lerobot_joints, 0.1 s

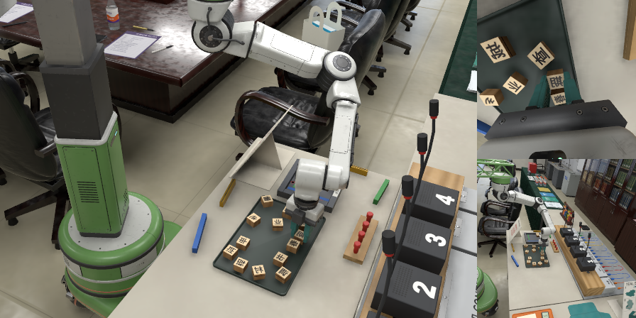R joints 3 77 117 91 -75 -64 21, 605 -330 30, 0 0 -100, 85 -53 0, 29. Torso joints 485. Base. Camera 429 -1313 1042, -1 80 -61, 100 3 3
{"j1.pos": 2.6, "j2.pos": 77.3, "j3.pos": 117.1, "j4.pos": 91.5, "j5.pos": -75.1, "j6.pos": -64.1, "j7.pos": 21.3, "grip.pos": 31, "t1.pos": 484.7, "forward.pos": 0.0, "left.pos": 0.0, "turn_left.pos": 0.0}

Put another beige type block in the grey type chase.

{"j1.pos": 2.6, "j2.pos": 78.9, "j3.pos": 117.0, "j4.pos": 92.9, "j5.pos": -76.2, "j6.pos": -64.3, "j7.pos": 20.5, "grip.pos": 20, "t1.pos": 484.6, "forward.pos": 0.0, "left.pos": 0.0, "turn_left.pos": 0.0}
